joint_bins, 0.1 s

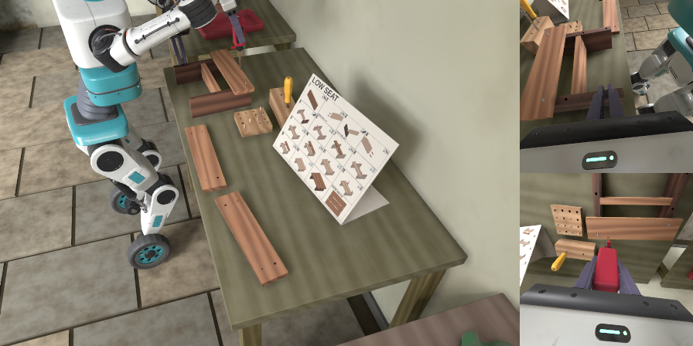R joints 122 29 -104 96 -80 85 -104, 520 -133 281, 30 -6 -95, 21 98 1, 42. L joints 96 65 -117 123 -58 39 -61, 348 97 102, -5 -71 -70, -100 8 -1, 10. Torso joints 332. Base. Camera -66 -1476 998, 32 64 -70, 90 -44 0

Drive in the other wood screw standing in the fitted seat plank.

127 134 127 130 126 128 124 57 128 128 128 128 128 128 128 20 128 128 128 128
